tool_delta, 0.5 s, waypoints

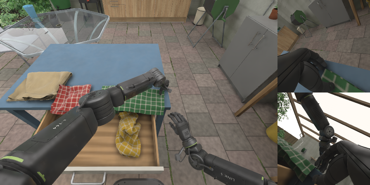R 162 567 293, -39 40 83, -17 -91 37, 40, tips 13 13 104, 17 66 105, 3 66 105, -10 66 103, -23 68 92. L 146 560 481, 0 100 0, -60 0 -80, 40, tips 12 -13 104, 18 -66 106, 3 -66 105, -10 -66 102, -23 -68 91. Base. Head 0 50. Camera 1363, 0 77 64, 100 0 0

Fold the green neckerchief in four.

R500500500500500500501t500500500i500500500m500500500r500500500l500500500 L499502500500500500490t501495500i500505500m500505500r500505500l500507500 E499500
